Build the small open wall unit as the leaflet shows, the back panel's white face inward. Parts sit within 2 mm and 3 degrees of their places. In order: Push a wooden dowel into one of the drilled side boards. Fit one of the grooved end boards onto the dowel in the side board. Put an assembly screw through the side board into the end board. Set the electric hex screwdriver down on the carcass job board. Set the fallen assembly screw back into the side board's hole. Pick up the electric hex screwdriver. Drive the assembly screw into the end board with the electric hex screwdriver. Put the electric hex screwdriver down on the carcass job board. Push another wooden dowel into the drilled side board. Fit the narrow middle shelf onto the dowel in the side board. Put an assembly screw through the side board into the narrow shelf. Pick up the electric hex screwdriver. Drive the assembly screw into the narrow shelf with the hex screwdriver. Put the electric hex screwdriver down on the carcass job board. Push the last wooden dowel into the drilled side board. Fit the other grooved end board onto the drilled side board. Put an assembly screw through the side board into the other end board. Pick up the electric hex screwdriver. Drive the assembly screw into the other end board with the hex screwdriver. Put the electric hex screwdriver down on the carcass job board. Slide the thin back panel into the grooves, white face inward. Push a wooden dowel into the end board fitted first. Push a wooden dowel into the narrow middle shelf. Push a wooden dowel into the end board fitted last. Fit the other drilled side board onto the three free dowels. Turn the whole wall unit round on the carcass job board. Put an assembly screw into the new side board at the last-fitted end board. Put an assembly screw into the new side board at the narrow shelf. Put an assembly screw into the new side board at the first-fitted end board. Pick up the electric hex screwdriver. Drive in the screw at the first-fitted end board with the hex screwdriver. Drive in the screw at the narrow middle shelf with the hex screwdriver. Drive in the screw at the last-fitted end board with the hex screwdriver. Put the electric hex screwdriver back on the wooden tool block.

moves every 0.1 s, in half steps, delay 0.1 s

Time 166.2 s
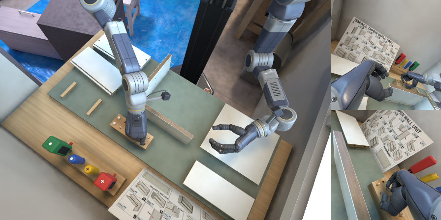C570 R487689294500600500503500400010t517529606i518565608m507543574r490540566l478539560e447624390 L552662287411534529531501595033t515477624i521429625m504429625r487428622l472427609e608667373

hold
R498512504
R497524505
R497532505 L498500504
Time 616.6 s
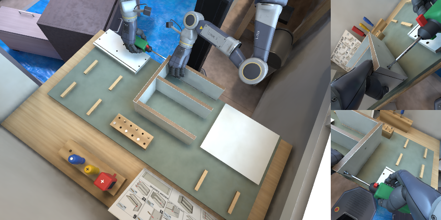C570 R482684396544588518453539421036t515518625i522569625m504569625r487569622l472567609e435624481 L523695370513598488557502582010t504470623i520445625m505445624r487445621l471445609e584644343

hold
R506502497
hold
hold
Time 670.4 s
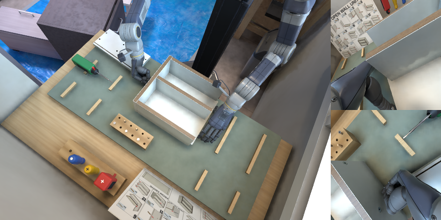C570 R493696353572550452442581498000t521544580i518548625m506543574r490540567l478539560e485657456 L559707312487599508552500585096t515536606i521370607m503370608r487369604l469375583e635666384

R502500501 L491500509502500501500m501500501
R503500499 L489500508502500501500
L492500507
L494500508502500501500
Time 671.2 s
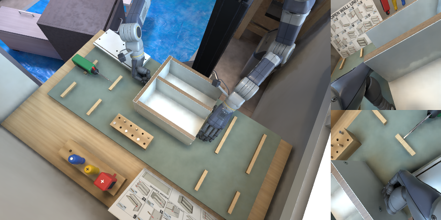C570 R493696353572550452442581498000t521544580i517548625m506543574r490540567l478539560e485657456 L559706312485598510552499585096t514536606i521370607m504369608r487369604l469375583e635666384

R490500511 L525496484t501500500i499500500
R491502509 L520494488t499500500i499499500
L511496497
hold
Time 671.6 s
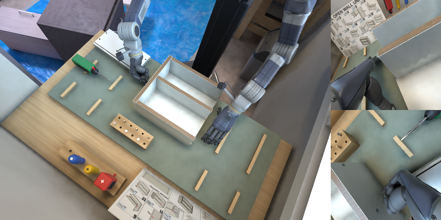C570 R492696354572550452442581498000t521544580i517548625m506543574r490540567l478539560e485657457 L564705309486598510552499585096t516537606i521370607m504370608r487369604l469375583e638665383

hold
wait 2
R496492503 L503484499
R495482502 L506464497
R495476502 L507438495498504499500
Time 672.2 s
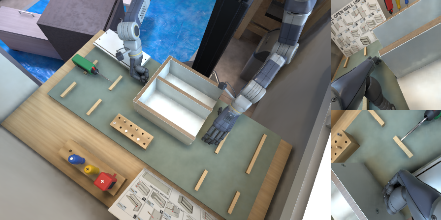C570 R491695354572550452442581498000t521544580i517548625m506543574r490540567l478539560e485657457 L564704309486598509552499585096t515537606i521370607m504370608r487369604l469375583e638664383

R494474503 L508416493497506496500e529476450
R492476503 L500400491495512493500e532464426
R495480502 L489396492491520491500e526454412
R496490503 L483398493489524487500e516446409
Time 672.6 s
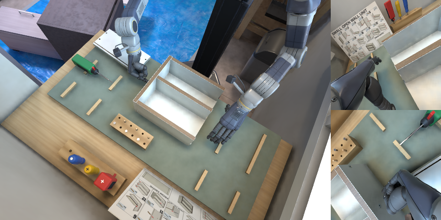C570 R490689354572550452442581498000t521544580i517548625m506543574r490540567l478539560e483656456 L565684306490599507558500581096t515537606i521370607m504370608r487369604l469375583e644657367

L480406494489524487500e507444413
L483430498491518491500
L488456501495512493500
L495478502
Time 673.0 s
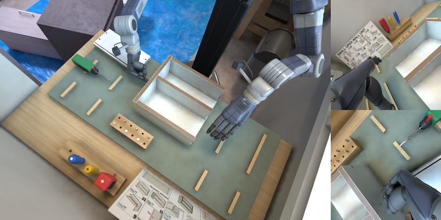C570 R490688354572550452442581498000t521544580i517548625m506543574r490540567l478539560e482655456 L562667304499600501569500572096t515537606i521370607m504370608r487369604l469375583e645648354

hold
hold
R499500502
B506493500
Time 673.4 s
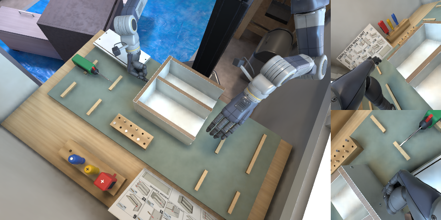C570 R490688354572550452442581498000t521544580i517548625m506543574r490540567l478539560e482655456 L562664304500600500571500570096t515537606i521370607m504370608r487369604l469375583e644646351

B515483499
L492500503 B520477499
B517480499
R490504506499500497500 B509491499
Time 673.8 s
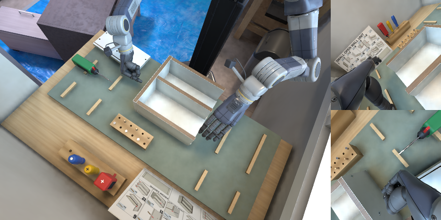C570 R478689353572550452442582499000t521544580i517548625m506543574r490540567l478539560e472655456 L550664302500600500571500570096t515537606i521370607m504370608r487369604l469375583e632646349

hold
hold
hold
hold
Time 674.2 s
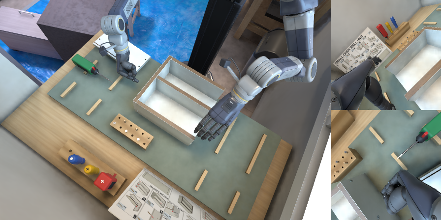C570 R479688353572550452442581498000t521544580i517548625m506543574r490540567l478539560e471656456 L552664303499600500571500570096t515537606i521370607m504370608r487369604l469375583e632646349

hold
hold
hold
hold
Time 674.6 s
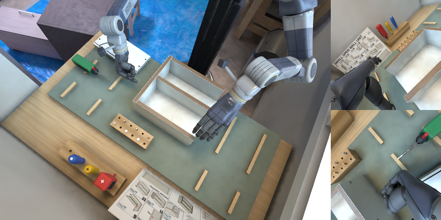C570 R478688353572550452442582498000t521544580i517548625m506543574r490540567l478539560e471655456 L550664303500600500571500570096t515537606i521370607m504370608r487369604l469375583e632646348

hold
hold
Lt500498502i500503503m500506503r500501501
Lt500492508i497510509m499530508r500520509l500505506
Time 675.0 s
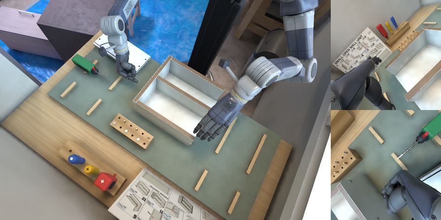C570 R478688353572550452442582498000t521544580i517548625m506543574r490540567l478539560e471655456 L550664303500600500571500570096t515536607i521370608m504371609r487370604l469375583e632646348

Lt501485513i495518514m500568494r500561506l503536522
Lt500480513i495520513m502574469r502583475l508573509
Lt501484508i497515508m503549462r502563455l509576474
Lt499490504r503526462l506545456
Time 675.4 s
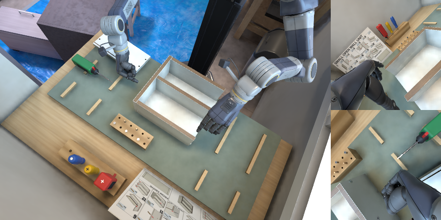C570 R478688353572550452442582498000t521544580i517548625m506543574r490540567l478539560e471655456 L550664303500600500571500570080t516516621i515391623m506452586r489455585l477450592e632646348

Li500503501r501505484
Lm500501495r501500497l501501491
R499502502 L496500503t500496501i500503501r500500496l500499496
R495502488 L484498501500502500500t500488501i500510501
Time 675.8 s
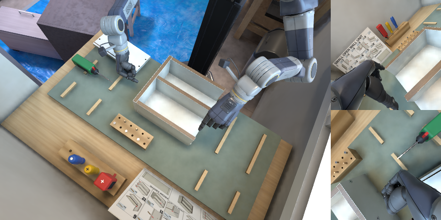C570 R478688353572550452442582498000t521544580i517548625m506543574r490540567l478539560e471655456 L550664303500600500571500570069t515511623i515398625m506456575r490460569l479462562e632646348

R488502471 L468496497500506500500t500488501i500512501
R479504446 L440496489500510500500t500489498i500510497
R474506425 L416494483500514500500t500490493i500509490
R480514422 L401492482498518499500t500488485i500512482
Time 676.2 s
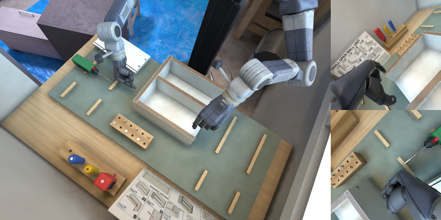C570 R474689341572550452442582498000t521544580i517548625m506543574r490540567l478539560e466651445 L538663300500600501576499565045t515495622i515414622m506456574r490460566l478461559e623642340

R492524430e486470423 L397492482497518501500t501489485i501510486
R502528454 L397498482499518502500t501489489i501510492
R508526477 L398506483499518502500t501488495i501510498e436468471
R508518493 L400518484499518502500i501511500e436474480
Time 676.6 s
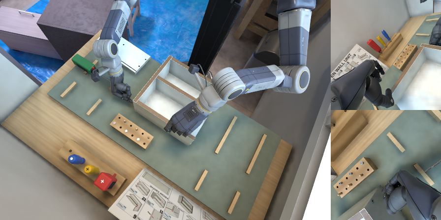C570 R475694329573550452443582498000t521544580i517548625m506543574r490540567l478539560e465647434 L515662294500600500585499553023t516480607i517428608m506456574r490460566l478461559e606633330

R502508501 L403532483499518502500t501491500i501505500e433482490
L418550484499514502500t500497500e443494501
L439566488497510501500t500496498i501508496m500500498r500500498l501500499e457506509
L461580493497508501500t500501500i500502500m500500501r500500499l501500500e474518516
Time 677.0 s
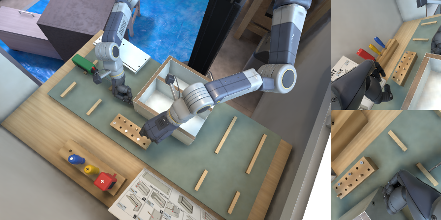C570 R475695329572550452442582498000t521544580i517548625m506543574r490540567l478539560e465647434 L497672290501600500590499543011t517472606i518435607m506456573r490460566l479461559e590630329

L479586498t501499500m500500501r500500501e488528519
L491570500t501492498i501507498m500500499r500500499l500500499e499524515
L496546503499500502500t501499500i500499500m500500501r500500501l500500501
L499522502t500501501m500500501
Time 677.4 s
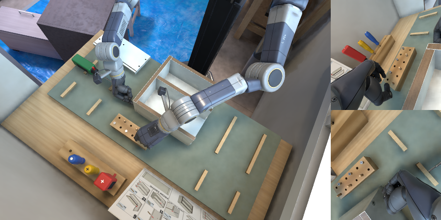C570 R475695329572550452442582498000t521544580i517548625m506543574r490540567l478539560e465648434 L494686289500600500591500542004t518468605i518440606m506456573r490460565l479461559e587633332

Li499495502r500500501
hold
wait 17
R498504504
hold
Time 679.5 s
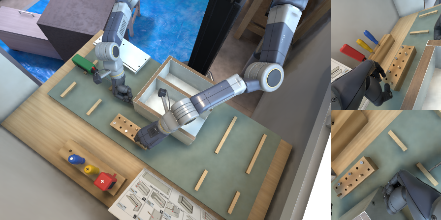C570 R475695329572550452442582498000t521544580i517548625m506543574r490540567l478539560e465647434 L494688289500600500591500541010t518470606i518435608m506456574r490460566l479461560e586634333

hold
R501500503
L500502504
L500512504
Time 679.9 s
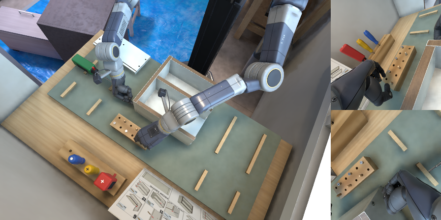C570 R475695329572550452442582498000t521544580i517548625m506543574r490540567l478539560e465648434 L494688289500600500591500541010t518470606i518435608m506456574r490460566l479461560e586634333

L501522503
L501528503
L498530504
L500524504
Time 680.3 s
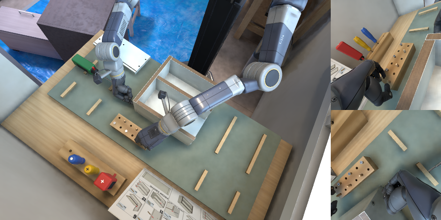C570 R475695329572550452442582498000t521544580i517548625m506543574r490540567l478539560e465648434 L494692289500600500591500541010t518470606i518435608m506456574r490460566l479461560e586636334

L500514504
L501508503
hold
L499500502
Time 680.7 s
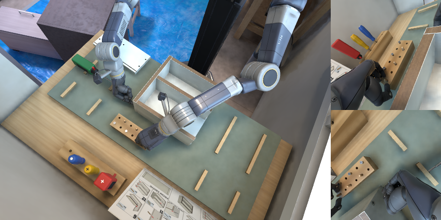C570 R475695329572550452442582498000t521544580i517548625m506543574r490540567l478539560e465648434 L494695289500600500591500541010t518470606i518435608m506456574r490460566l479461560e586637335

hold
Lt500497500i500503500
Lt500495500i501505500
Li501505500
Li501505500
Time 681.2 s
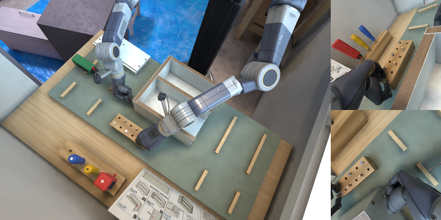C570 R475695329572550452442582498000t521544580i517548625m506543574r490540567l478539560e465648434 L494695289500600500591500541004t518466607i518439608m506456574r490460566l479461560e585637335

Li500505500
Lt500499500i500505500
Lt500498500i500505500
Lt500497500i500503500
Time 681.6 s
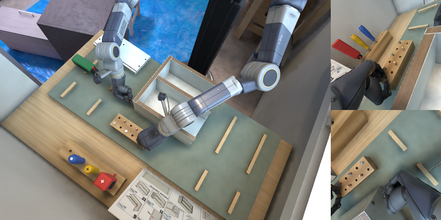C570 R475695329572550452442582498000t521544580i517548625m506543574r490540567l478539560e465648434 L494695289500600500591500541000t518465607i518444608m506456574r490460566l479461560e585637335

Lt500500499i500502499m500500499r500500499l500500499
Lt501498497i501503497m500500497r500500497l500500497
hold
Lt500496498i501504498m500500497r500500497l501500497
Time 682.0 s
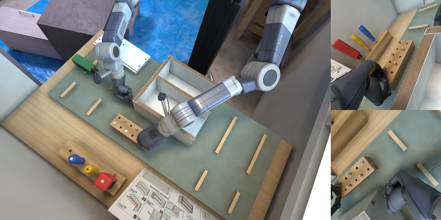C570 R475695329572550452442582498000t521544580i517548625m506543574r490540567l478539560e465648434 L494695289500600500591500541000t518465606i519445608m506456572r490460565l479461558e585637335

Lt500496499m500500497r500500497
Lm500500497r500500497l501499498
L500500504m500500497r500500497l500500498
Lm500500497r500500497l500500498
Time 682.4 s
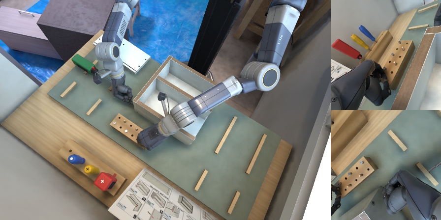C570 R475695329572550452442582498000t521544580i517548625m506543574r490540567l478539560e465648434 L494695289500600500591500541000t518464606i519445608m506456568r490460561l479460555e585637335

L500498504
L500496504m500500497r500499498l500499498
L501490503
L499484502
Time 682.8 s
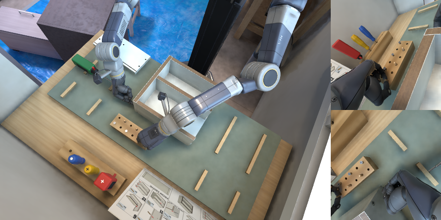C570 R475695329572550452442582498000t521544580i517548625m506543574r490540567l478539560e465648434 L494694289500600500591500541000t518464606i519445608m506456565r490459558l479459552e586637335

L498478504m500499500r499498499
L500474504
L503466504503498499500
L502456501504496500500
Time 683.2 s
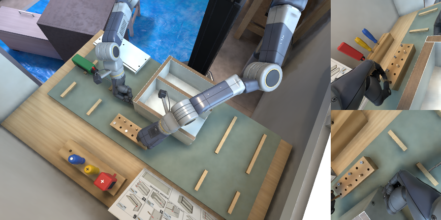C570 R475695329572550452442582498000t521544580i517548625m506543574r490540567l478539560e465648434 L494689289500600500591500542000t518464606i519445608m506455565r490458557l478459552e586636334

L507438499509490500500e517476480
L513420498513484500500
L522418493518480500500
L530430491521478500500
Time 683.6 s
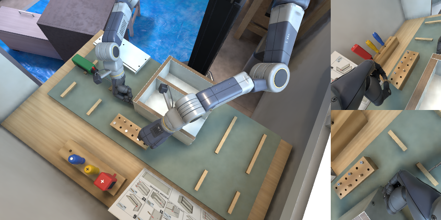C570 R475695329572550452442582498000t521544580i517548625m506543574r490540567l478539560e466647434 L496674289499600508587497550000t518464606i519446608m506455565r490458557l478459552e588631330

L542452488522476500500
L551472484524474501500
L559488483525474500500
L561494483525474500500e545502496
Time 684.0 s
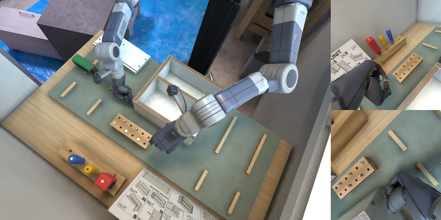C570 R475695329572550452442582498000t521544580i517548625m506543574r490540567l478539560e466647434 L508664285494596527574486566000t518464606i519446608m506455565r490458557l478459552e595628328

L561496483524474501500e547504497
L562496481524472501500e543506500
L562496481525472500500e540502501
L561496483525474500500
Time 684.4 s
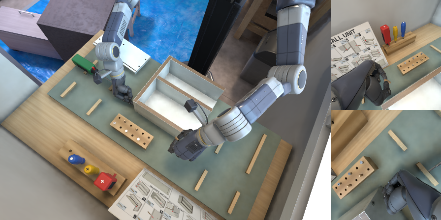C570 R475695329572550452442582498000t521544580i517548625m506543574r490540567l478539560e465648434 L522663281485589543559473576000t518464606i519446608m506455565r490458557l478459552e603629328

L561496483524474501500
L563498483524472501500
L564498482522472500500
L563496483524474501500
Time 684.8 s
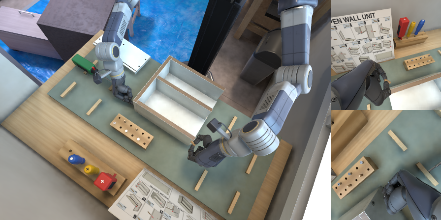C570 R475695329572550452442582498000t521544580i517548625m506543574r490540567l478539560e465648434 L536662277473580554542460581000t518464606i519446608m506455565r490458557l478459552e610630329

L559498486524474501500
L555502486525474500500
L542510493525474500500
L528520499522474500500
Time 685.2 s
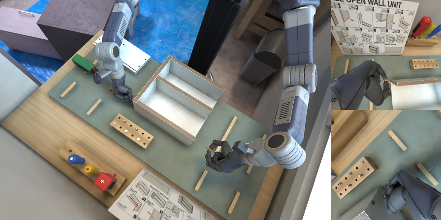C570 R475695329572550452442582498000t521544580i517548625m506543574r490540567l478539560e465648434 L547662274460568561526444579000t518464606i519446608m506455565r490458557l478459552e614630329

L516530504522474500500
L507536508524474501500e508508506
L503538511525472500500
L503538511525472500500
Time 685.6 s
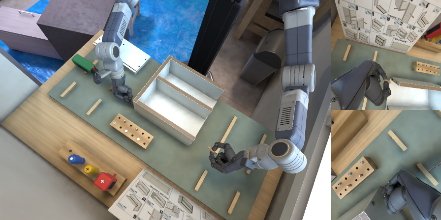C570 R475695329572550452442582498000t521544580i517548625m506543574r490540567l478539560e465648434 L549669275446556563511430571000t518464606i519446608m506455565r490458557l478459552e615633331

L503538511524474501500
L502538513522474500500
L502538513522472500500
L502538513522472500500
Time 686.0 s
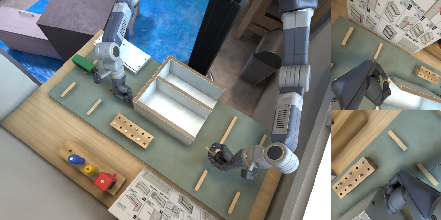C570 R475695329572550452442582498000t521544580i517548625m506543574r490540567l478539560e465648434 L549677276433544560498418558000t518464606i519446608m506455565r490458557l478459552e615638334

L501542512522474500500
L498546512520476501500
L490554519515484501500t501497499i500504497
L482558522509490500500
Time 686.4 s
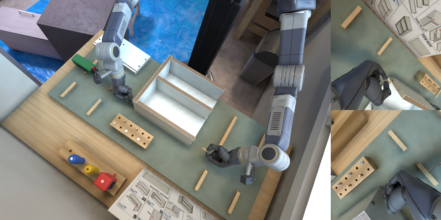C570 R475695329572550452442582498000t521544580i517548625m506543574r490540567l478539560e465648434 L549685278423535554491411545000t518464606i519446608m506455565r490458557l478459552e614641337

L477550522504494500500
L478538520
L483520516
L489508512
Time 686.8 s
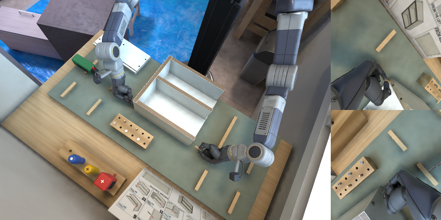C570 R475695329572550452442582498000t521544580i517548625m506543574r490540567l478539560e465648434 L544696281421532552490409541000t518464606i519446607m506455565r490458557l478459552e611645340

hold
hold
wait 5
L499500506
hold
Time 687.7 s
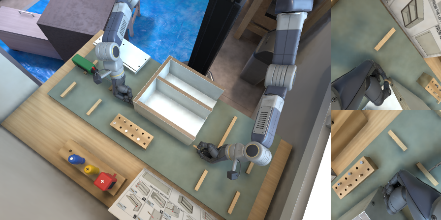C570 R475695329572550452442582498000t521544580i517548625m506543574r490540567l478539560e465648434 L543696282421533552490410541000t518464606i519446607m506455565r490458557l478459552e611646340

hold
hold
R502502501 L497500510
R503502499 L494500515
R504502500 L493500514501498503500e507498499
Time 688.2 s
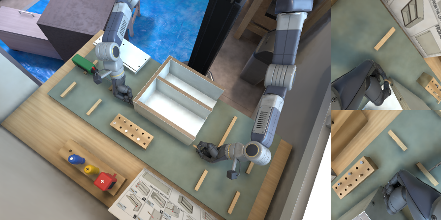C570 R475695329572550452442582498000t521544580i517548625m506543574r490540567l478539560e466648434 L543696283421533552490410541000t518464606i519446607m506455565r490458557l478459552e611647341

L493500512
R502502501 L495500509500500500500
hold
hold
